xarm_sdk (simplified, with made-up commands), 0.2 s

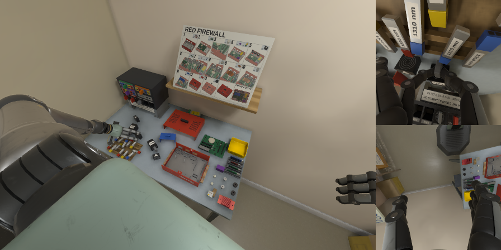R 384 -270 1329, 0 0 -100, 0 100 0, 126, tips 0 -75 145, 23 74 147, 0 74 147, -23 74 147. L 363 707 895, 58 -6 -81, -12 98 -16, 6, tips 0 12 144, 23 -98 133, 0 -12 145, -23 -98 133. Base. Camera 117 45 1654, 53 36 -76, 56 -83 0
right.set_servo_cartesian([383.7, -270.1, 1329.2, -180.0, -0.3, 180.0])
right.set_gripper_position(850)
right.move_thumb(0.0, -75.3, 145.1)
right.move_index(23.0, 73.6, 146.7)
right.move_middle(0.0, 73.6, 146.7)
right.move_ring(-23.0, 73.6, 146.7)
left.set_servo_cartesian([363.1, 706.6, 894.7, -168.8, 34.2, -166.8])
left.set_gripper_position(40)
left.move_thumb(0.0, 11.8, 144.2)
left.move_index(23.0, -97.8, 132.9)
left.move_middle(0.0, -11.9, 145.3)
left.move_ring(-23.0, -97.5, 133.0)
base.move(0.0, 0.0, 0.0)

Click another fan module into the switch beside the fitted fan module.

right.set_servo_cartesian([383.6, -270.4, 1329.2, -180.0, -0.3, 180.0])
left.set_servo_cartesian([363.2, 706.3, 895.0, -168.7, 34.2, -166.8])
left.set_gripper_position(0)
left.move_thumb(0.0, -12.2, 131.2)
left.move_index(23.0, -91.8, 137.9)
left.move_middle(0.0, 23.1, 124.3)
left.move_ring(-23.0, -91.5, 138.0)
